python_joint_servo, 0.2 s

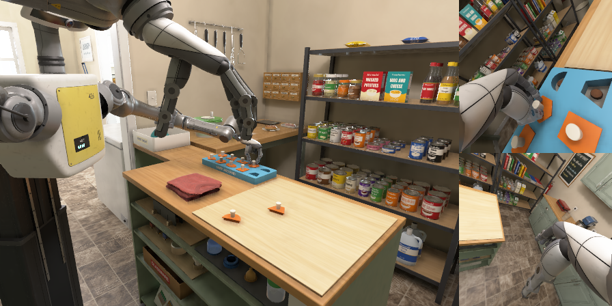R joints 1 123 13 123 100 -54 45, 532 -415 436, 0 0 -100, 100 0 0, 104, tips 9 -10 133, 25 112 135, 7 113 135, -11 113 131. L joints 28 67 -37 88 41 -51 45, 683 565 62, 4 8 -100, -97 -22 -5, 13, tips 16 -34 134, 26 -63 136, 7 -63 136, -11 -47 60. Torso joints 811. Base. Camera 578 -809 515, -2 96 -28, 100 2 0
right.servo_j([0.020, 2.155, 0.235, 2.152, 1.753, -0.941, 0.781])
right.gripper.move(0.104)
right.move_thumb(0.009, -0.010, 0.133)
right.move_index(0.025, 0.112, 0.135)
right.move_middle(0.007, 0.113, 0.135)
right.move_ring(-0.011, 0.113, 0.131)
left.servo_j([0.484, 1.167, -0.651, 1.540, 0.710, -0.888, 0.780])
left.gripper.move(0.013)
left.move_thumb(0.016, -0.034, 0.134)
left.move_index(0.026, -0.063, 0.136)
left.move_middle(0.007, -0.063, 0.136)
left.move_ring(-0.011, -0.047, 0.060)
torso.move(0.811)
base.move(0.000, 0.000, 0.000)

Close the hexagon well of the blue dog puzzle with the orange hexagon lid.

right.servo_j([0.022, 2.154, 0.235, 2.152, 1.752, -0.942, 0.781])
left.servo_j([0.488, 1.182, -0.645, 1.557, 0.723, -0.902, 0.780])
left.gripper.move(0.032)
left.move_thumb(0.014, -0.025, 0.134)
left.move_index(0.026, -0.075, 0.135)
left.move_middle(0.007, -0.075, 0.136)
left.move_ring(-0.011, -0.045, 0.065)
